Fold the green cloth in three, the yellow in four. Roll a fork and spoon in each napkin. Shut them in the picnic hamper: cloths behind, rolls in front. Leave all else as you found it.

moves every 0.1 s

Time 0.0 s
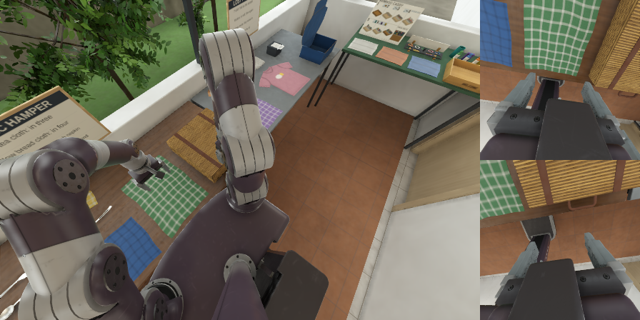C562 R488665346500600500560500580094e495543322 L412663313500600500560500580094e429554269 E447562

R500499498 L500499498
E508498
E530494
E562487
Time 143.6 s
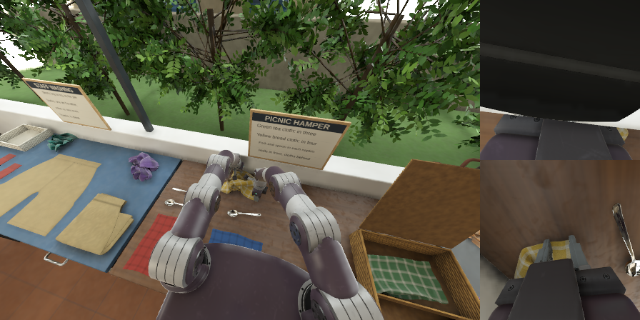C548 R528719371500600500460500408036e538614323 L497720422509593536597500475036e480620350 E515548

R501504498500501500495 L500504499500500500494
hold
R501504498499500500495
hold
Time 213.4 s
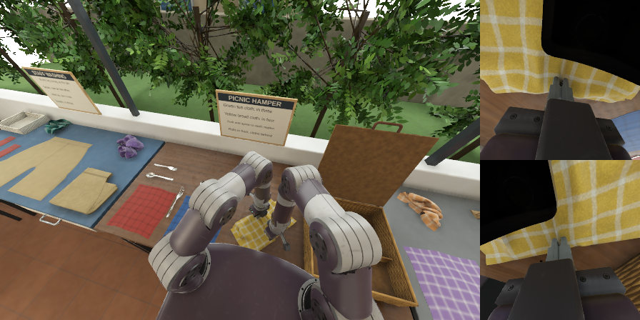C548 R542718314500600500586500550005e542592312 L525719342500600500414500449005e512595326 E515548

R500496499500499499500 L500498499
R500490500501499498500 L500492499501500498500
R499484499 L500485499501499498500
R499481499501499498495 L499480499501499498500
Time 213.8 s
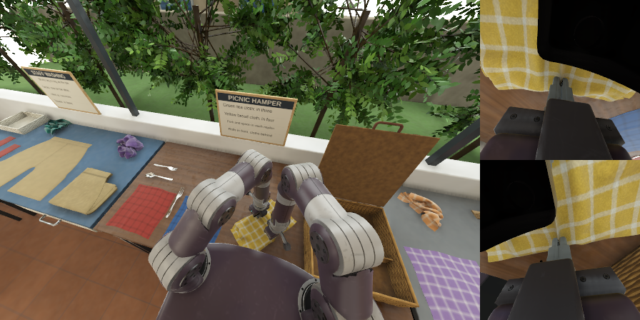C548 R541714314501600501586498551003e541588311 L525716341502600501414502449005e510591325 E515548

R499480499501499498500 L499480499501499498500
R499480499501499498500 L499480500
R499480500501499498500 L499479500501499499500
R500479499501499498500 L500478500501499498500
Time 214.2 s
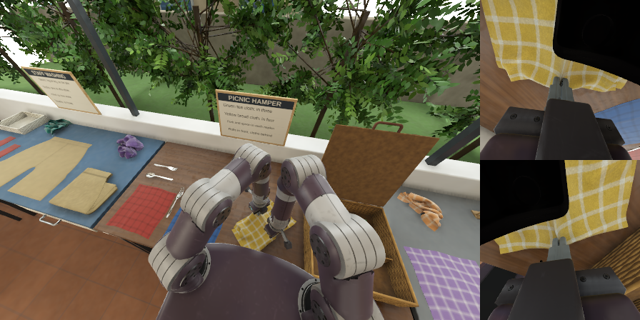C548 R541706314504600502585495552002e539579310 L524707342504600503415505448005e508583323 E515548

R500477499501499498500 L500477499501499498500
R500476500502499496500 L499476499502499497500
R500475500503498495500 L499474499503498495500
R501473499504498494500 L499473499504498494500
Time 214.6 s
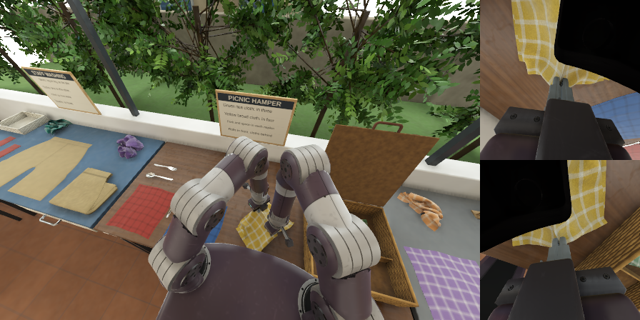C548 R541696314509599505584490554002e536570309 L524697342509599506416511446005e504574319 E515548

R501472499504498494500 L498472498504498494500
R501472499504498494500 L498471498504498494500
R501472500504497493500 L498471498503497494500
R502473501504495493500 L498473498504495494500
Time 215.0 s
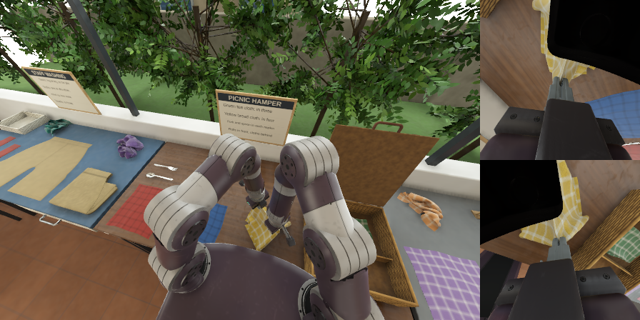C548 R542684315517598512581479556002e534559302 L524685341518598512420522445005e495566311 E515548

R503475502505493493500 L499475499505493494500
R505476505506491493500 L499476499506491494500
R507476507507490492500 L498477499506490493500
R509477509507489492500 L498478500506489493500
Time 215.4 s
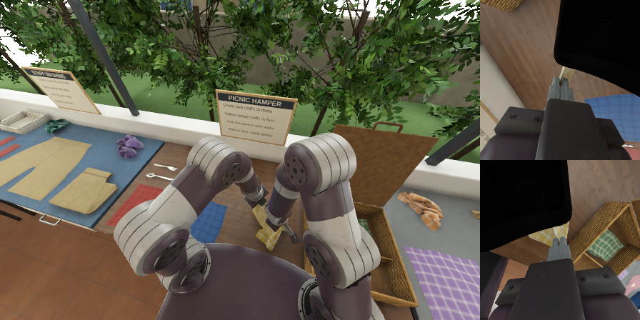C548 R544674317524594522571467563002e533551294 L523675341525594523430534438005e487560301 E515548

R509478511507489492500 L499478501506489493500
R511479512507488493500 L500478501506488494500
R512479512507488494500 L502479501507488494500
R513479512507488495500 L505480501507487495500
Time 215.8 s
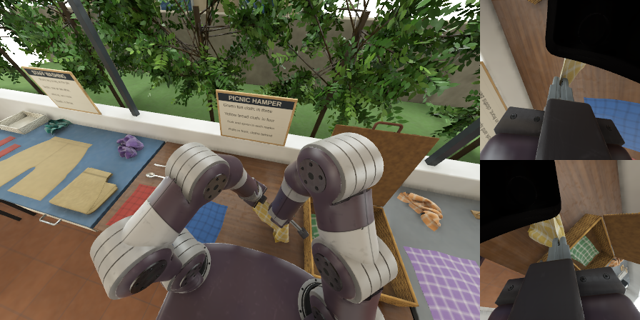C548 R548665322528589536555454570002e537546288 L523666342529589536445546431005e482556293 E515548

R514480513506488495500 L507481501506487496500
R516480514506487495500 L508481501506487496500
R518481515507487496500 L510481502507488495500
R519481516507488496500 L512481503507488496500
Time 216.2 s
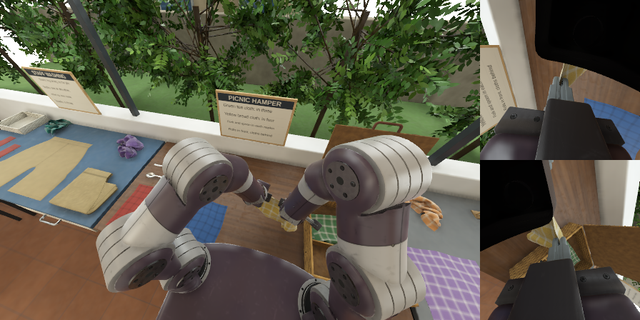C548 R555657328525583549539445574002e544542282 L526658343526583550462556427005e484551290 E515548

R520481517507489496500 L514482504507488497500
R523483518507489497500 L517483505506489497500
R524484518507489498500 L520484507506490497500
R520487515506491498500 L518488506505491498500
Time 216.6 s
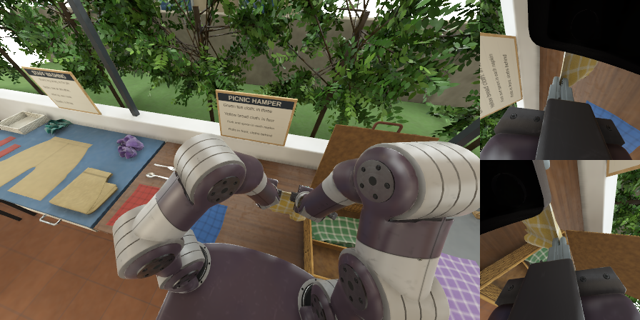C548 R564650336519577560524437573002e553540278 L533651346520577561476564427005e490548289 E515548

R515490511504494498500 L513491504504494499500
R507495506 L506494502502497499500
R501497502501499499500
L499499500
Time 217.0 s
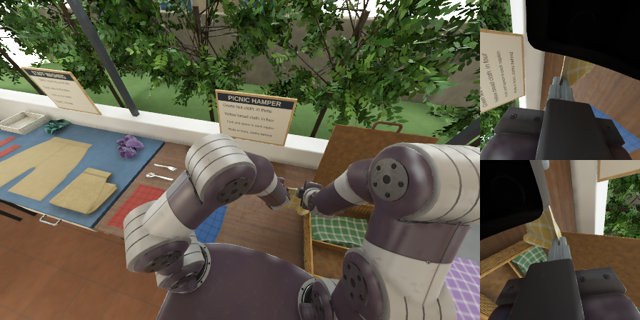C548 R568647339517575564519434572002e556540278 L537649347517575564481567428005e492548289 E515548

L499500499501500500500
hold
L500499499
hold
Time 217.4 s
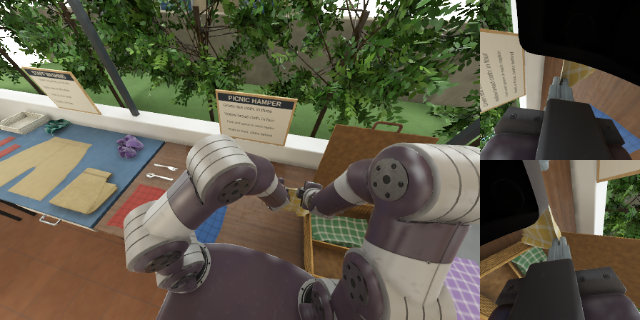C548 R568647339517575564519433572002e556540278 L537649347517574565481567428005e493549289 E515548

hold
hold
hold
hold
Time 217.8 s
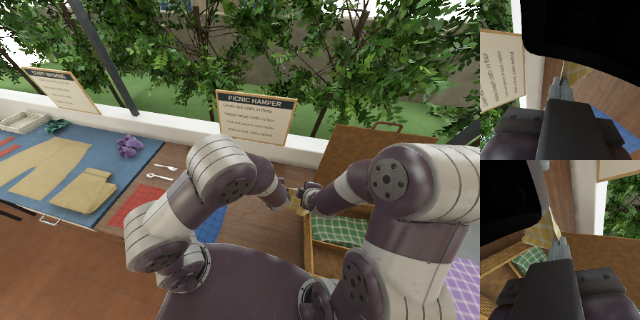C548 R568647339517575564519434572002e556540277 L537649347517574565481567428005e493549289 E515548

hold
hold
hold
hold
